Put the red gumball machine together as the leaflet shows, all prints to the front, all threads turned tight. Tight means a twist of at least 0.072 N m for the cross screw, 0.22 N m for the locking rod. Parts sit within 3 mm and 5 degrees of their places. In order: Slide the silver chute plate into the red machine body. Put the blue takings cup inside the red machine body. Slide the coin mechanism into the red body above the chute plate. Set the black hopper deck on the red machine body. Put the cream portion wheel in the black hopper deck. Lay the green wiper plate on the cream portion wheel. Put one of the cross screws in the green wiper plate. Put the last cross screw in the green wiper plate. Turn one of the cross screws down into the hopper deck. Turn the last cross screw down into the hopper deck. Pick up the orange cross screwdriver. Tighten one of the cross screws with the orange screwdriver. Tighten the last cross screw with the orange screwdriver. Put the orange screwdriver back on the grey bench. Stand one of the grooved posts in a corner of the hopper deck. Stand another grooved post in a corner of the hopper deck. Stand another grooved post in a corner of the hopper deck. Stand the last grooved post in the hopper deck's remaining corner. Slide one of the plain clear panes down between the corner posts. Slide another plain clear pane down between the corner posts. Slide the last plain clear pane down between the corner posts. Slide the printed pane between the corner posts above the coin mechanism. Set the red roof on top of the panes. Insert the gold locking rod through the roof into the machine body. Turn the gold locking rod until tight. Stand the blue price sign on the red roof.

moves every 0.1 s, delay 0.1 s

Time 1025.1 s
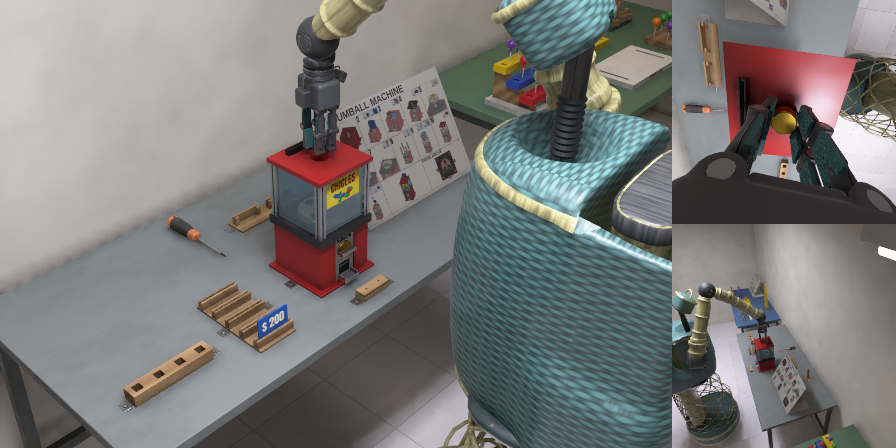C533 R488717656500600500558500419029e559582597

R499499500500500500513
hold
hold
hold
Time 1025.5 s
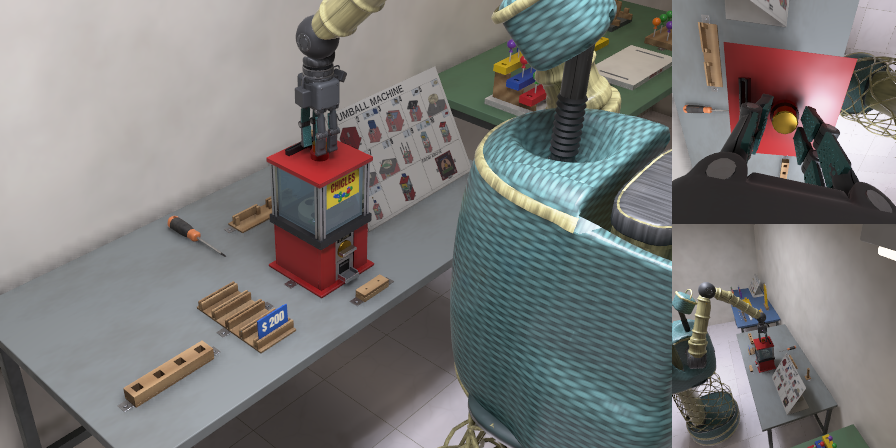C533 R488717656500600500558500418042e559582597

R501500500500497500500
R501500500500477500500
R500500500500455500500
R500500501500444500500
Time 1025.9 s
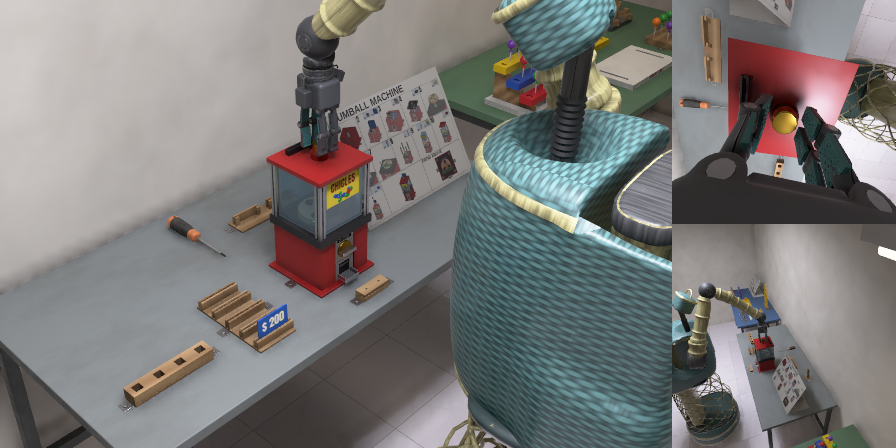C533 R488717656500600500570500428042e561581601

R500500500500442500500e526498551
R500500499500442500500
R500500499500442500500
R500500500500442500500e523509553
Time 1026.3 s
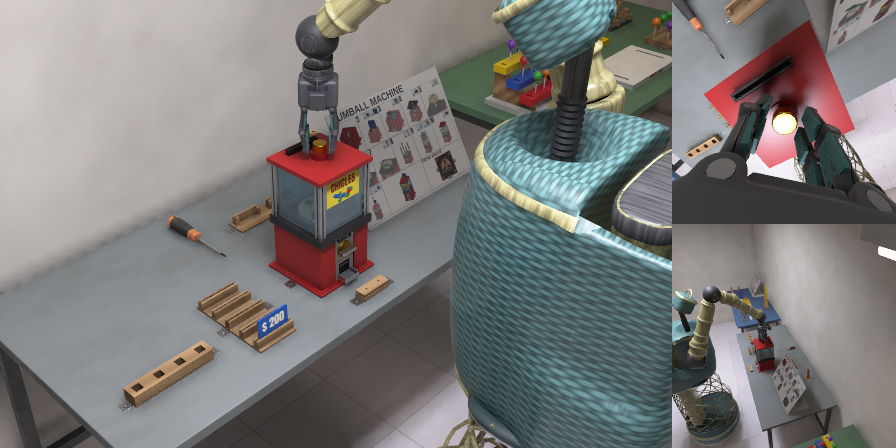C533 R488717656500600500600500508042e572580622

R500501500500442500500
R500501500499443500500
R500500499499443499500
R500500500500442500500e518522550
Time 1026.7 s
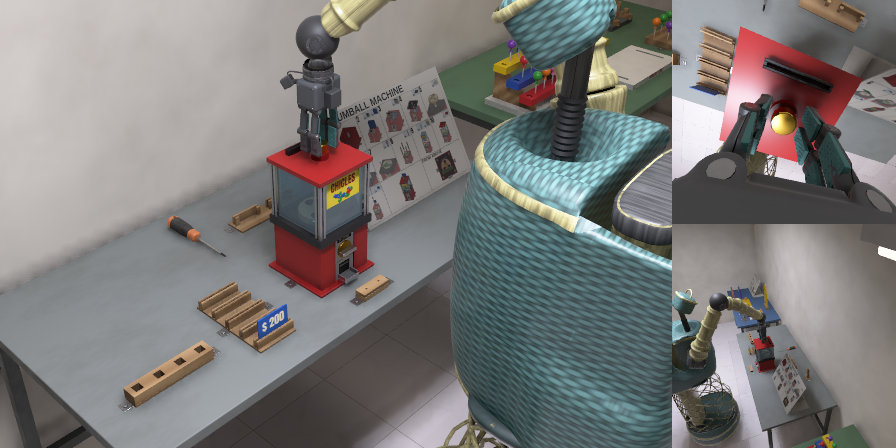C533 R488717656500600500557500582042e582585645

R500500500500442500500
R500500500500442500500
R499500499499442500500e513529544
R500500499499443500500
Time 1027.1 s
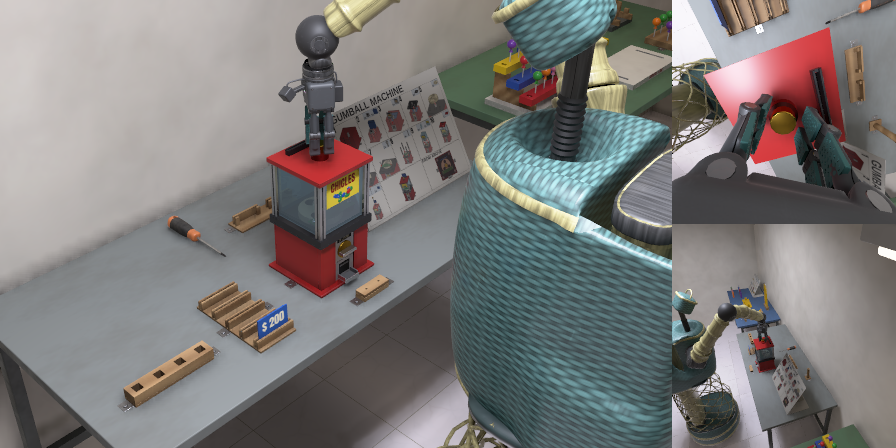C533 R488717656500600501471499596042e589595665

R500501500500443500500e510531537
R500501499500443500500
R499500499500444500500
R499500499500445500500e504527527
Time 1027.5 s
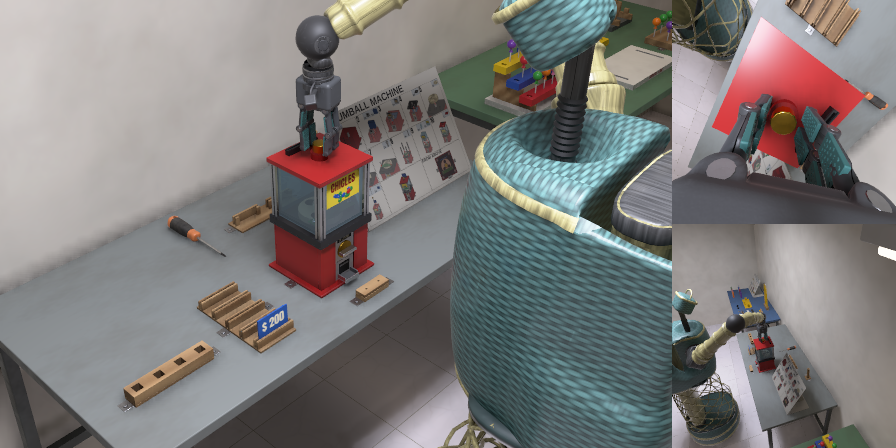C533 R488717656500600500408500538042e594608682

R500500499499445499500
R500501500499446499500
R500501500500447500500e503525519
R500500499500447500500
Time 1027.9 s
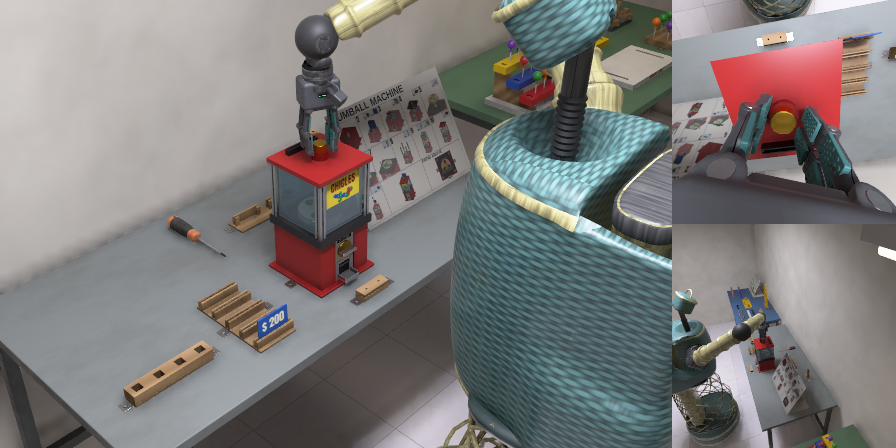C533 R488717656500600500410500456042e595620692

R500500500499447500500
R500500500499456500460e501520513
R500500499500477500460
R500500499500493500460
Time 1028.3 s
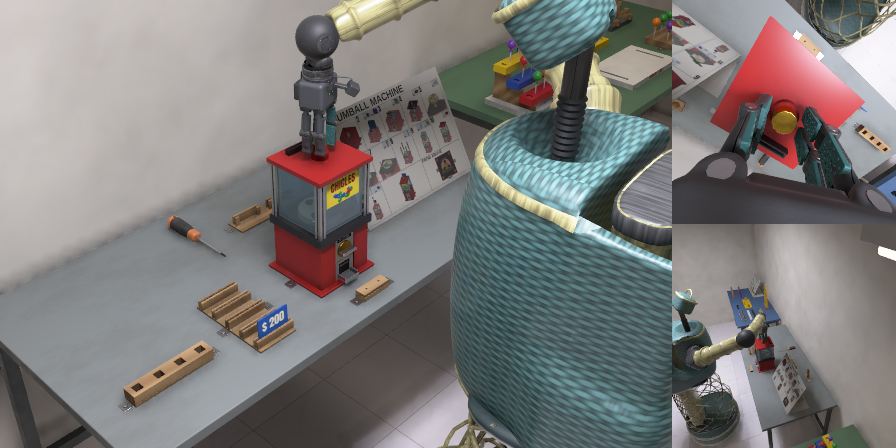C533 R488717656500600500466500406042e596629699

R499499500500499500490
R499499500500509500490
R499499500500530500490
R499499500501547500500e499481488
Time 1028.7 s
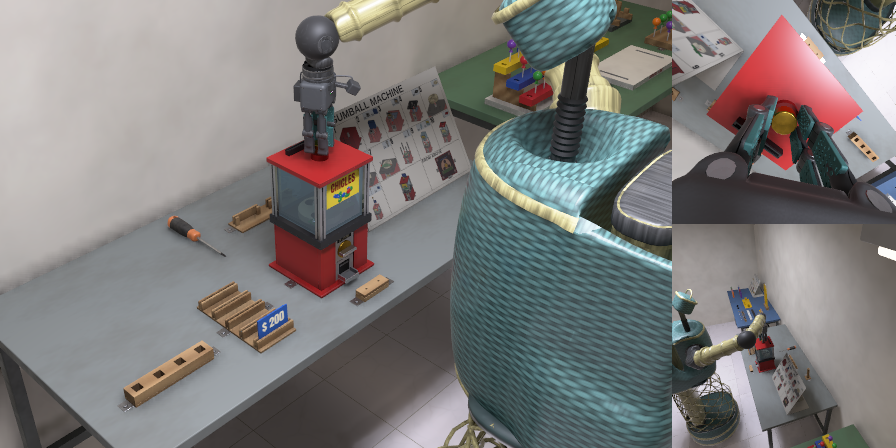C533 R488717656500600500461500408029e596628698

R499499500501553500500
R499499500501553500500
R499500499501554500500e498475480
R499500499501556500500
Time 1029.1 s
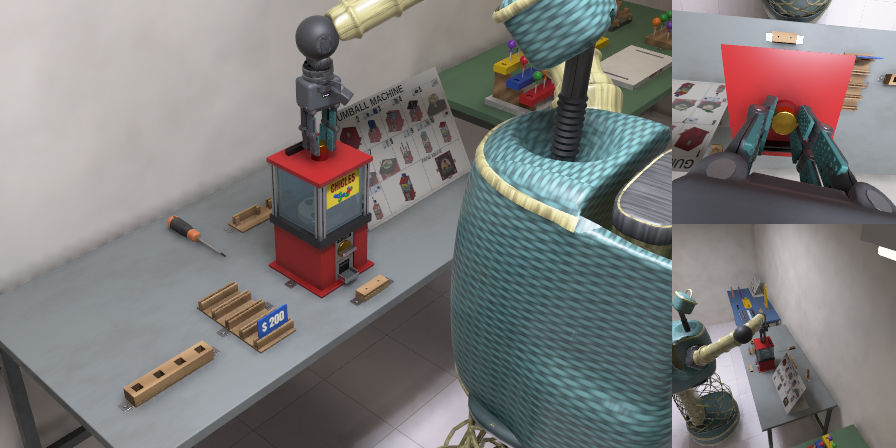C533 R488717656500600500411500454029e596620693

R499500499501557500500e496473476
R499500499501556500500
R499500499500556500500
R499500499500558500500e492470467
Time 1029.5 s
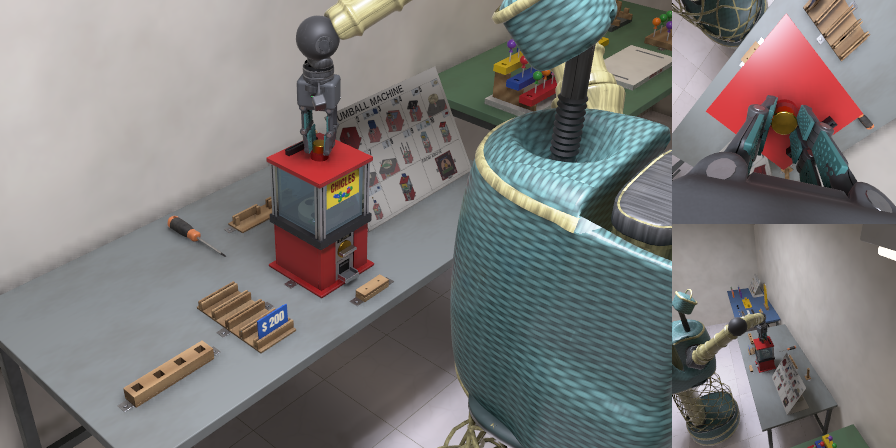C533 R488717656500600500407500536029e594609683

R499499499501559500500
R499499499501559499500e487471459
R499499499501559499500
R499499500501558500500
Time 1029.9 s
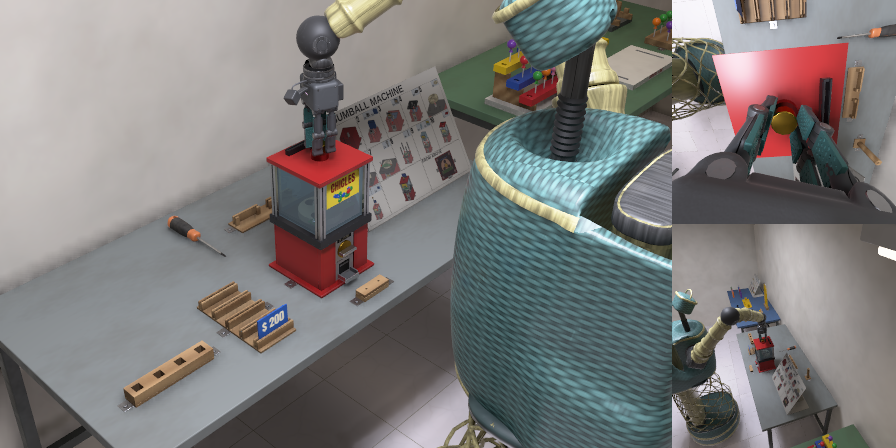C533 R488717656500600500469500595029e590597667

R499499500501558500500e483475453
R499499500501559500500
R499499500501559499500
R499499500502558499500e477484446
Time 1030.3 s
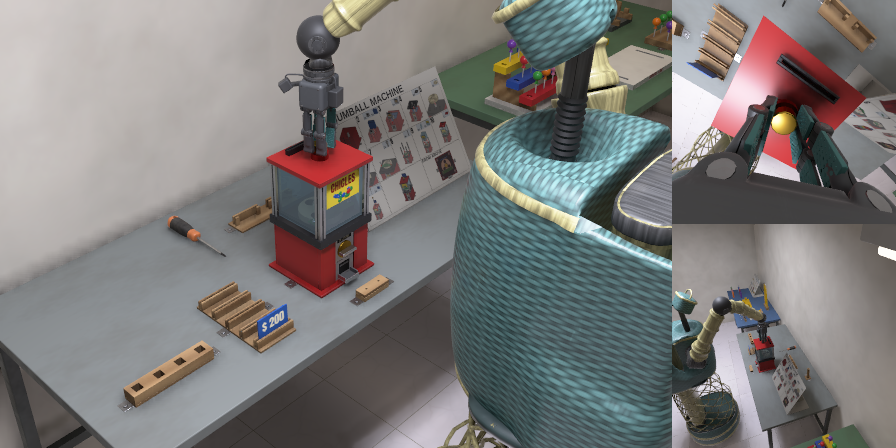C533 R488717656500600499555501583029e583586647

R499499500502558499500
R500499500501558499500
R500499500501558499500
R500499500502558499500e472498444
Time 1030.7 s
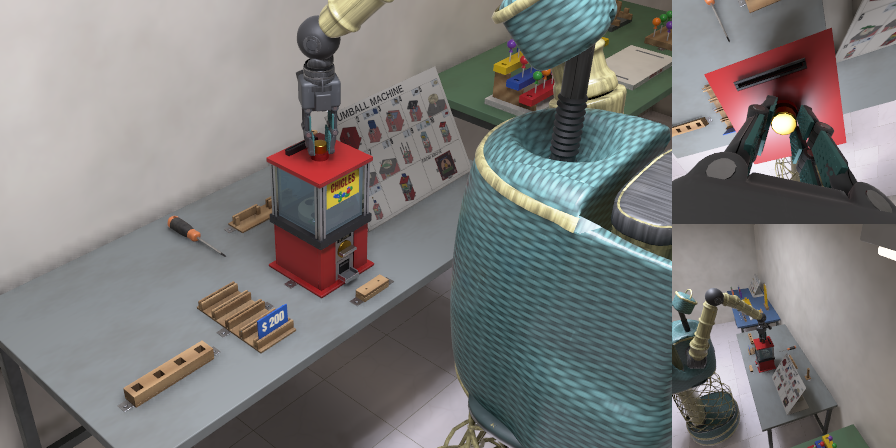C533 R488717656499600499600501509029e574581625

R500499500501558498500
R500499500501557498500
R499499500501540499500
R499499500501516499500
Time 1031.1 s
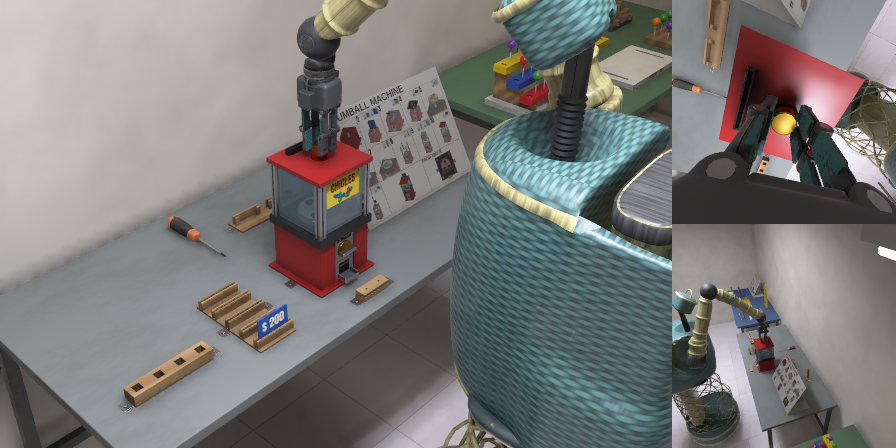C533 R488717656499600499569500428029e562581603

hold
hold
R499499500500500500513
hold
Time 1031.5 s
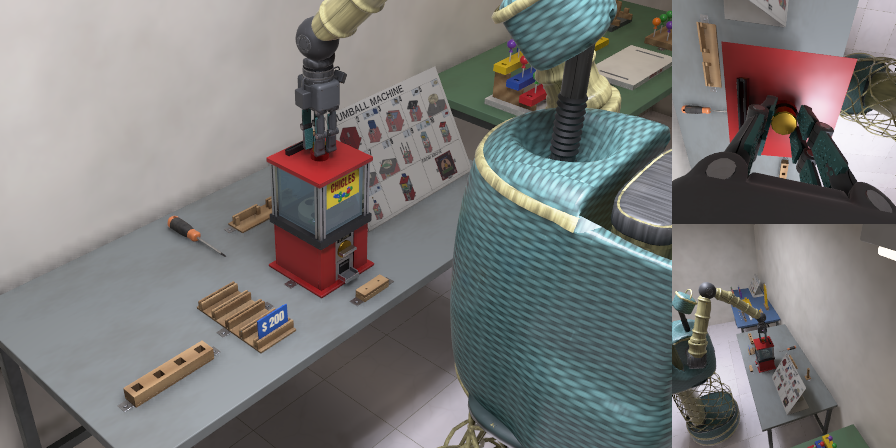C533 R488717656500600500558500419029e559582598

hold
hold
R501500500500492500500
R501500500500470500500
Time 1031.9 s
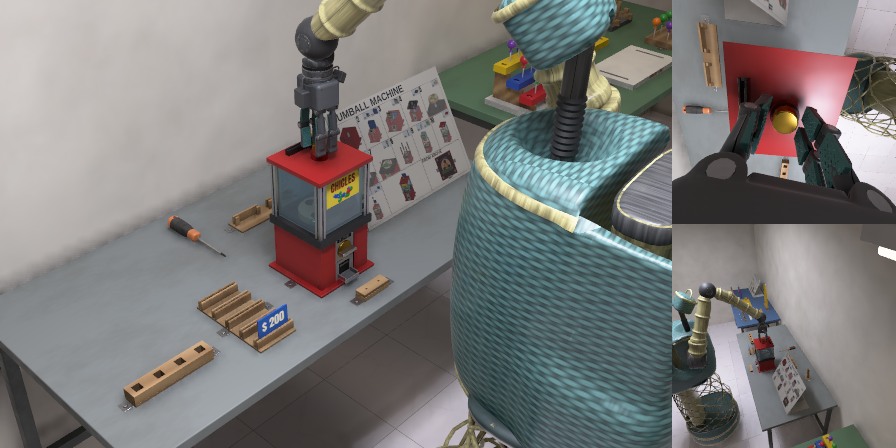C533 R487717656500600500558500418042e559582598

R501500500500450500500e525494544
R501500501500442500500
R500500500500442500500
R499500498500442500500
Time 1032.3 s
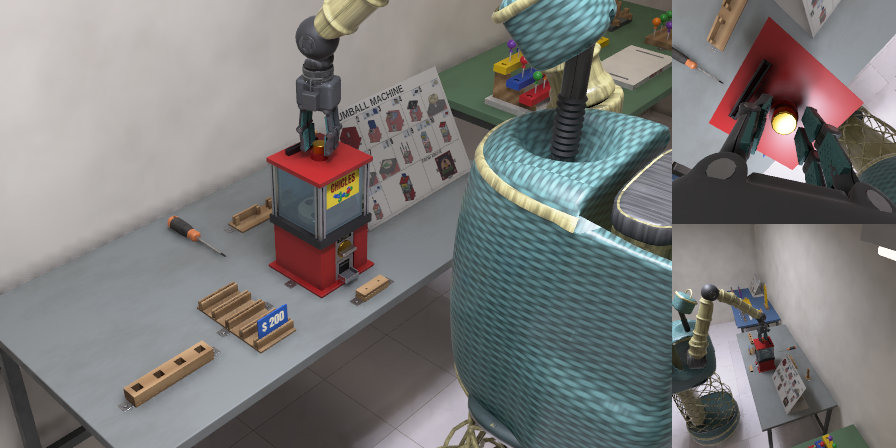C533 R488717656500600500595500470042e568580614

R499500499499442500500e525507554
R500500500499442500500
R500500501500442500500e522514553
R500500500500443500500
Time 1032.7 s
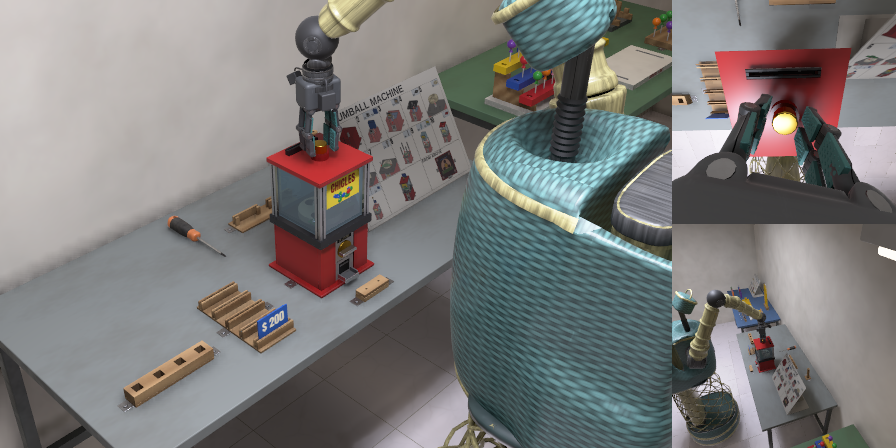C533 R488717656500600500583500556042e579583636

R500500499500443500500
R500501499499442500500
R500501500499442500500e515527548
R500500501500443500500
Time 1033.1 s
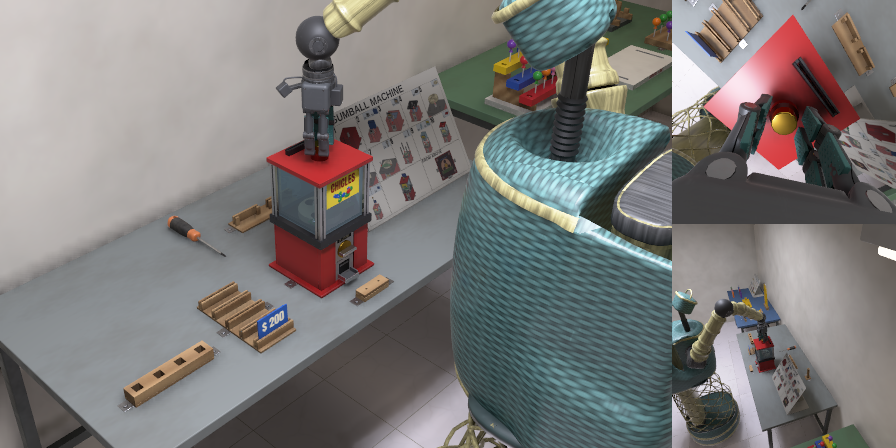C533 R488717656500600500508500600042e587591658

R500500500500443500500e512529541
R500500498500442500500
R500501499500442500500e508531535
R500500500500443499500
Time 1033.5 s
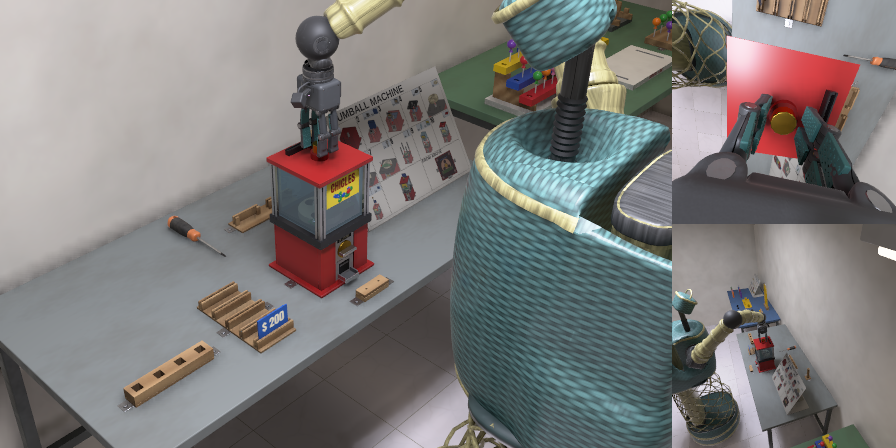C533 R488717656500600501420499561042e593607680

R500500500500445499500
R499500499499445500500e504528526
R499501499499445500500
R500501500500446500500e503526521
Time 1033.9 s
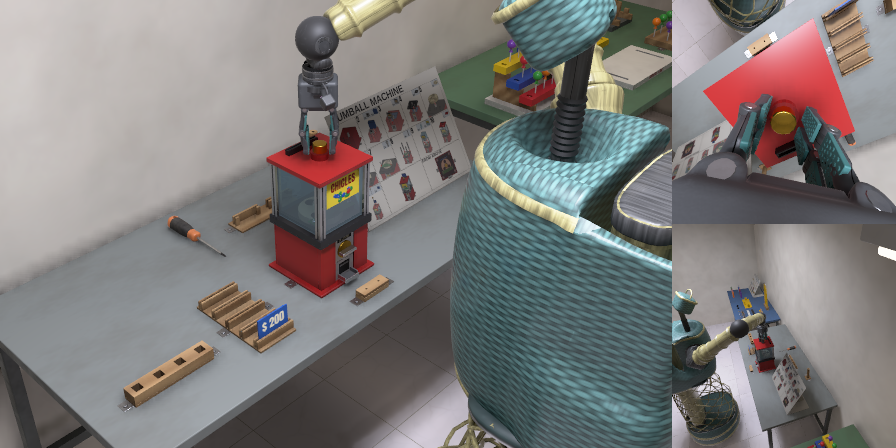C533 R488717655500600500401500490042e595616689

R500500500500447500500
R500500499500447500500
R500500499499448500460e501523516
R500500499500462499460
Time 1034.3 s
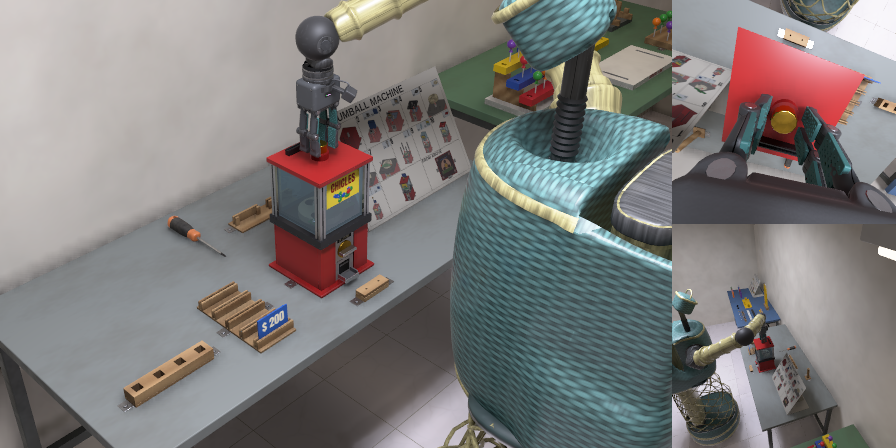C533 R488717656500600501440500420042e596626697

R500500500500483500460
R499500499500496500500
hold
hold
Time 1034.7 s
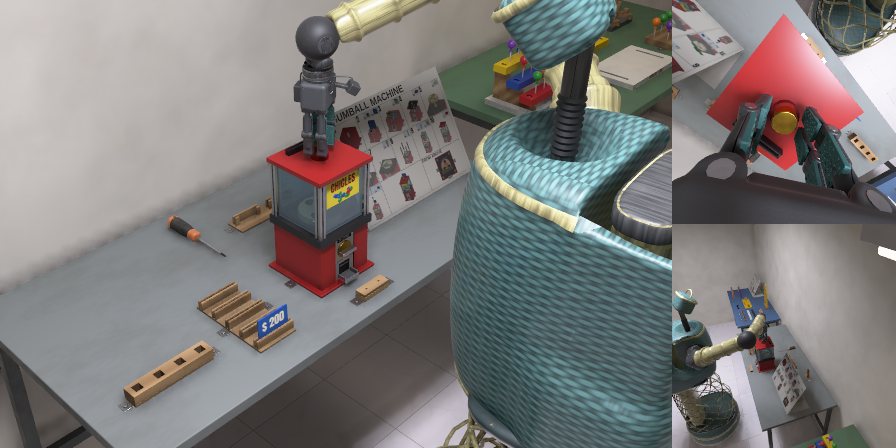C533 R488717656500600500471500404042e596631700

R500500500500500500467
hold
hold
R500500500500514500500
R500500499500536500500e500488492
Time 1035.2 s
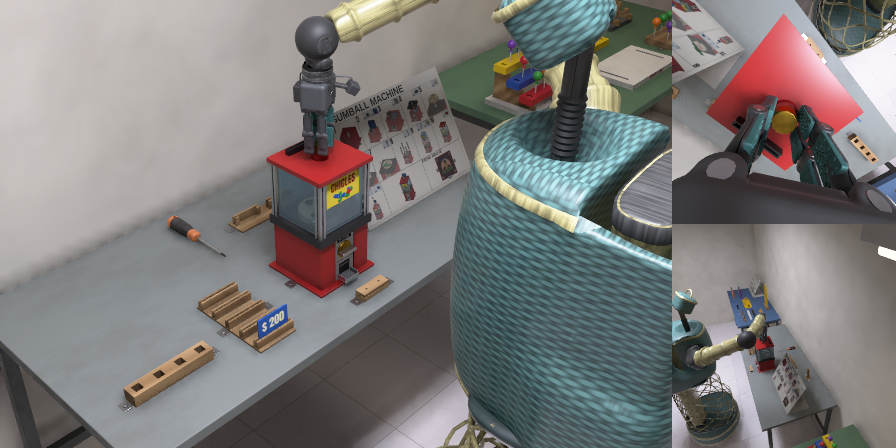C533 R488717656500600500471500404030e596630700

R500500499500549500500
R500500499500553500500
R500500499501554500500e498477483
R500500499501554500500
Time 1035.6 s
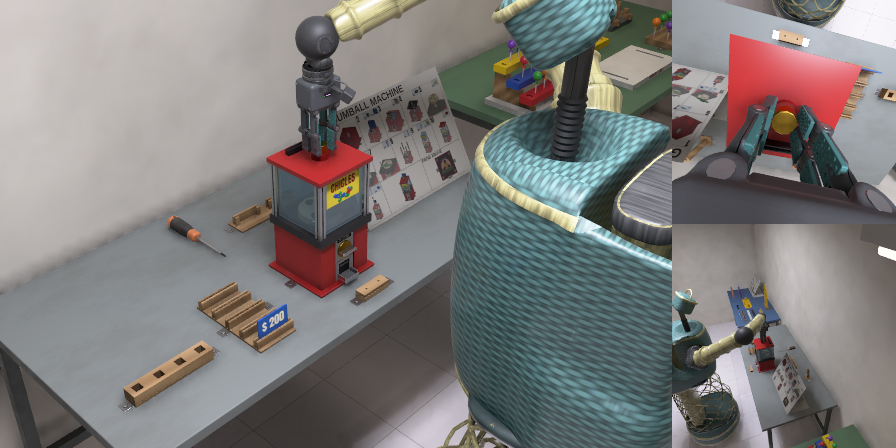C533 R488717656500600500418500442030e596623694

R499500499500555500500
R499500499500555500500e495474476
R499500499501555500500
R499500499501557500500e492472471
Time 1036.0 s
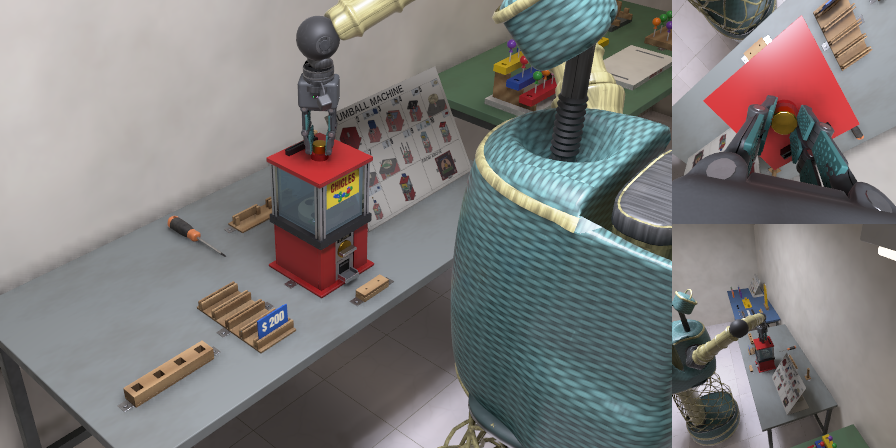C533 R488717656500600500405500533029e594609682

R499500499501558499500
R499500499501558500500
R499500499501558500500e489472460
R499500499501558500500
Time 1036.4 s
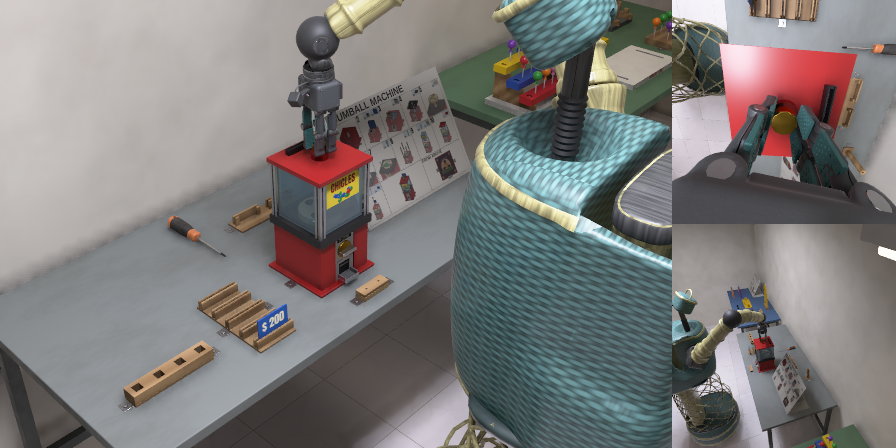C533 R488717656500600500455500590029e591599671

R499500500501558500500
R499500500501558499500
R499500500501558499500e480478450
R499500500502558499500
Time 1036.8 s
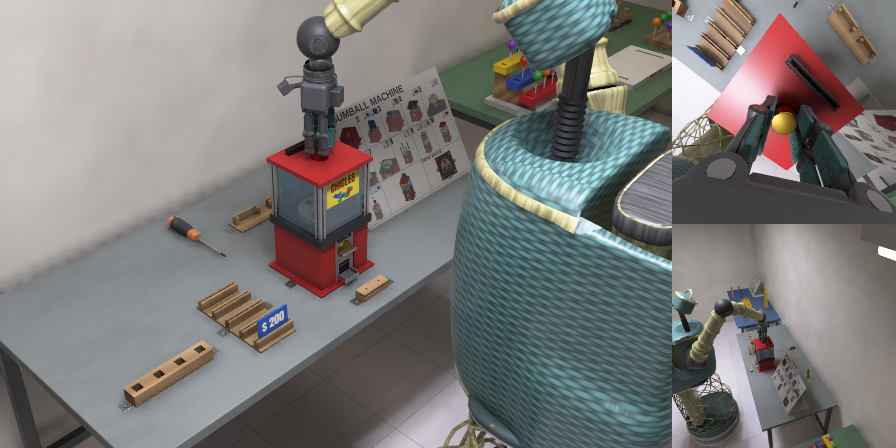C533 R488717656500600499542501591029e585588652

R499499500502558499500e477483446
R499499500502558499500
R500499500501558499500
R500499500501558499500
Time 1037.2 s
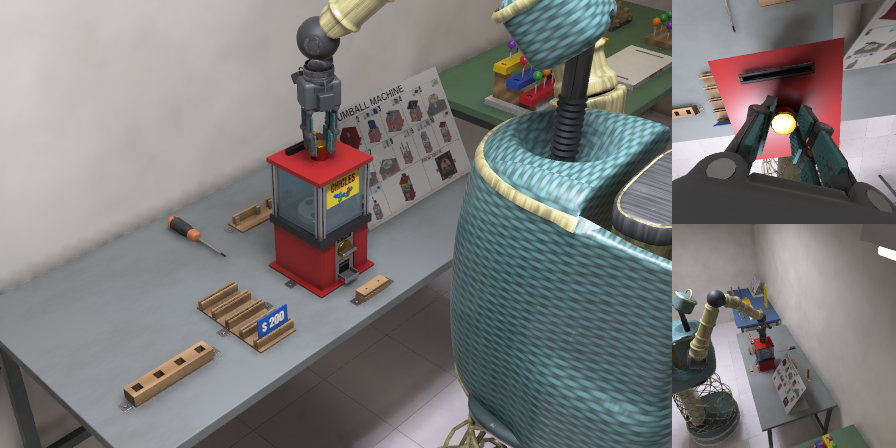C533 R488718656500600499597501524029e576581631

R500499500502558499500e473498445
R500499500502558498500
R500499500501554499500
R500499500501533499500
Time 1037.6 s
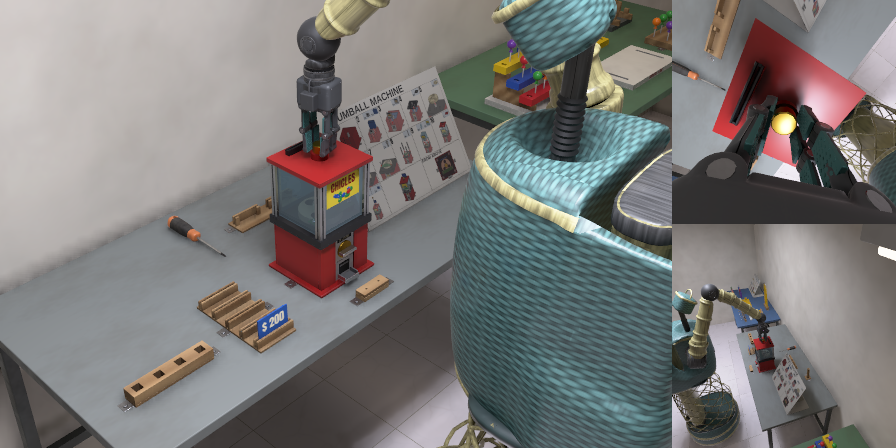C533 R488718656499600500579500439029e565580608

R500499500501511499500
R499499500
hold
R499499500500499500513
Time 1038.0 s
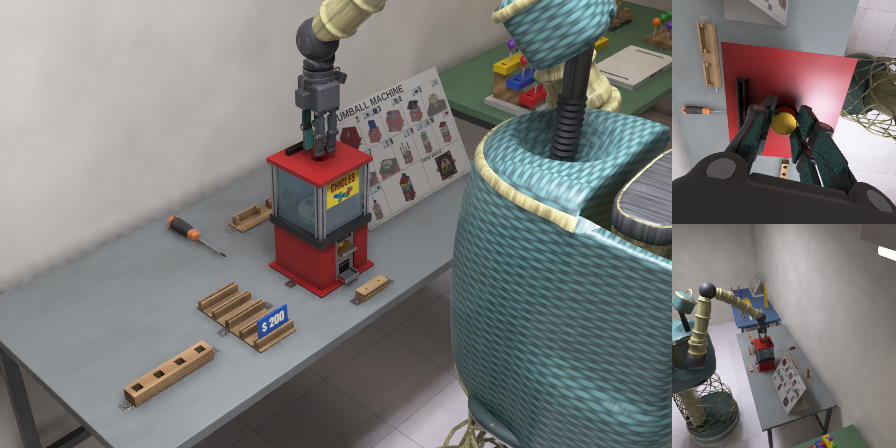C533 R488718656500600500558500418029e560582599

hold
hold
hold
R501500499500496500500
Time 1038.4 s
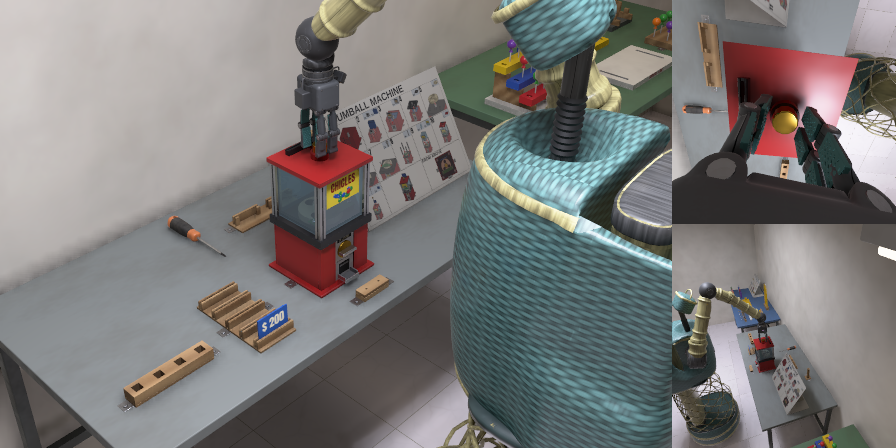C533 R487717656500600500558500419042e560581599

R501500499500475500500
R501500500500453500500e523495542
R500501501499443500500
R500501501499442500500
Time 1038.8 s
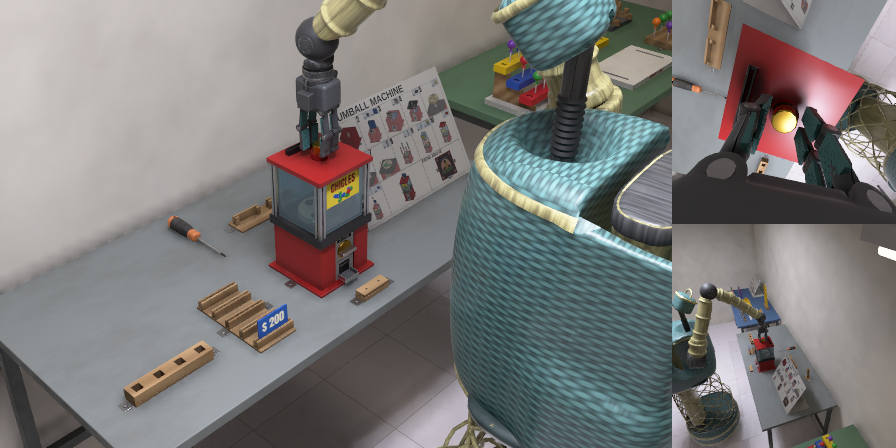C533 R488717655500600501584500445042e565580609

R499500499500442500500e525504551
R500499498500442500500
R501500500500442500500
R500500501500442500500e521514552
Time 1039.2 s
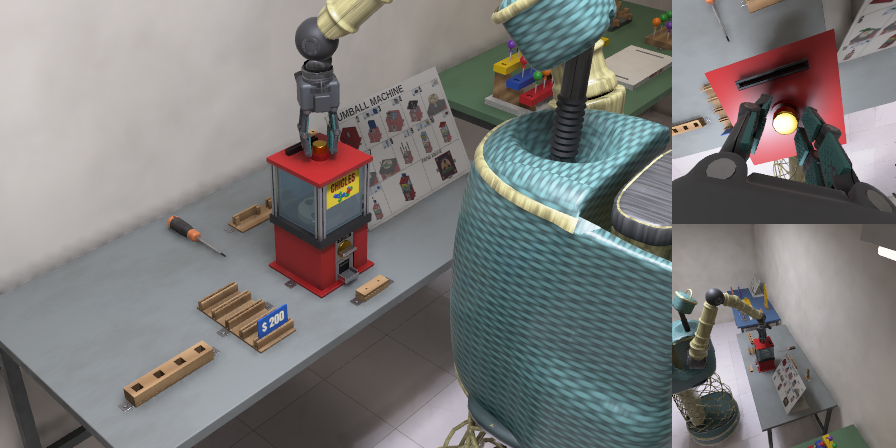C533 R488717655500600500595500532042e576582631

R500501500500443500500
R500500500499443500500
R500500500499442500500
R499500499500442500500e515527547
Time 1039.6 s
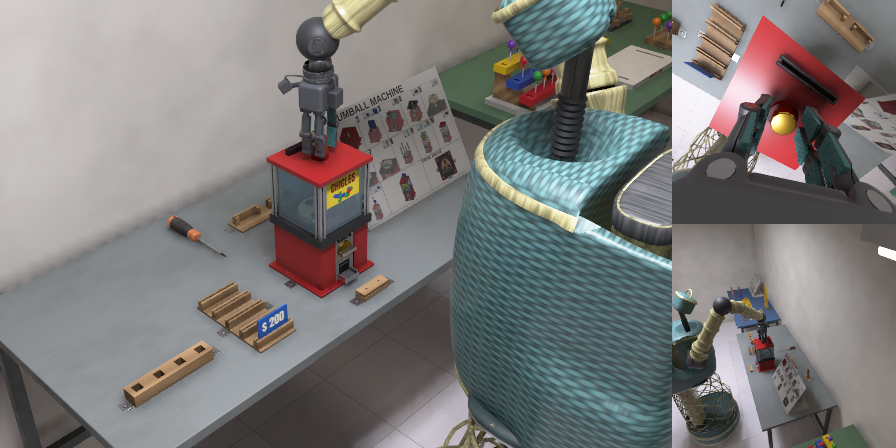C533 R488717656500600500535500594042e585589653

R500501499500442500500
R500500500500443500500
R500500500500443500500e510529538
R500500499500442499500
